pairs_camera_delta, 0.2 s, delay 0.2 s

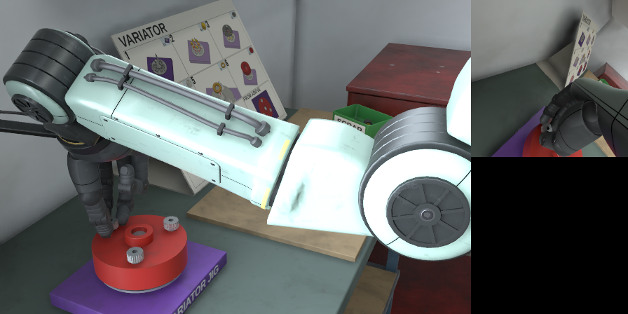R -166 79 723, 0 90 43, 17 -43 89, 11, tips 18 41 149, 31 71 150, 7 72 150, -14 52 68. Camera 1278, 0 -90 -43

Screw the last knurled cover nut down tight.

position x=+1 y=-4 z=-1 rotation rx=+0.0 ry=-19.0 rz=-9.1 grip=+4 thumb thumb_x=+0 thumb_y=-3 thumb_z=+0 index index_x=+0 index_y=+4 index_z=+0 middle middle_x=+0 middle_y=+3 middle_z=+0 ring ring_x=+0 ring_y=+0 ring_z=+0
